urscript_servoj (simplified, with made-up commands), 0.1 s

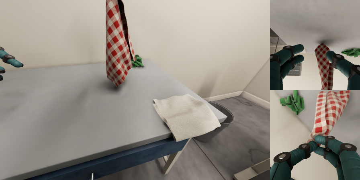R joints 113 57 -56 108 78 -91 -73, 545 -66 1123, 55 16 -82, -74 55 -39, 0, tips 0 -5 142, 12 8 145, -12 4 144. L joints 101 89 -102 98 -24 51 -5, 483 244 904, 3 -74 -67, 100 2 2, 43, tips 0 31 146, 12 -30 147, -12 -30 146. Torso joints 431. Base. Head -14 34. Camera 189 -22 984, 80 -20 -56, -25 -97 0
right: servoj([1.9654, 0.9893, -0.9691, 1.8906, 1.3602, -1.5900, -1.2687])
right: rq_move(255)
right: set_thumb([0.000, -0.005, 0.142])
right: set_index([0.012, 0.008, 0.145])
right: set_middle([-0.012, 0.004, 0.144])
left: servoj([1.7611, 1.5492, -1.7789, 1.7065, -0.4120, 0.8848, -0.0893])
left: rq_move(167)
left: set_thumb([0.000, 0.031, 0.146])
left: set_index([0.012, -0.030, 0.147])
left: set_middle([-0.012, -0.030, 0.146])
set_torso([0.431])
set_base([0.000, 0.000, 0.0000])
set_head([-0.2477, 0.5993])

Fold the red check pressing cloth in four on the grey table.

right: servoj([2.0062, 0.9690, -0.9633, 1.9299, 1.3438, -1.6078, -1.2680])
right: set_thumb([0.000, 0.014, 0.130])
right: set_index([0.012, -0.009, 0.137])
right: set_middle([-0.012, -0.009, 0.137])
left: servoj([1.7269, 1.5407, -1.7566, 1.6944, -0.3597, 0.8960, -0.1382])
left: rq_move(168)
